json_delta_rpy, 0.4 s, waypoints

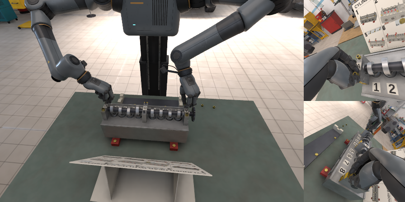R 389 -199 193, 0 0 -100, 4 100 0, 4, tips 17 37 123, 24 57 124, 6 58 124, -14 43 56. L 390 192 193, 0 1 -100, -85 -53 0, 4, tips 16 -36 123, 25 -58 124, 6 -55 124, -14 -43 56. Base. Camera 912 87 704, -72 -8 -69, -9 100 -2

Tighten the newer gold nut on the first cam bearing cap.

{"right": {"position": {"x": 0.5, "y": 1.6, "z": 0.9}, "rotation": {"roll": 0.6, "pitch": -0.4, "yaw": -29.1}, "grip": 0.00, "thumb": {"thumb_x": 1.2, "thumb_y": 10.2, "thumb_z": -3.2}, "index": {"index_x": 0.0, "index_y": -4.9, "index_z": -1.5}, "middle": {"middle_x": 0.0, "middle_y": -5.5, "middle_z": -2.6}, "ring": {"ring_x": 0.1, "ring_y": 0.1, "ring_z": 0.0}}, "left": {"position": {"x": -0.4, "y": 1.0, "z": 0.2}, "rotation": {"roll": -0.4, "pitch": -0.1, "yaw": -29.8}, "grip": 0.00, "thumb": {"thumb_x": 0.4, "thumb_y": -10.8, "thumb_z": -3.3}, "index": {"index_x": 0.1, "index_y": 3.4, "index_z": -1.3}, "middle": {"middle_x": 0.0, "middle_y": 3.7, "middle_z": -1.9}, "ring": {"ring_x": 0.1, "ring_y": -0.1, "ring_z": -0.2}}}
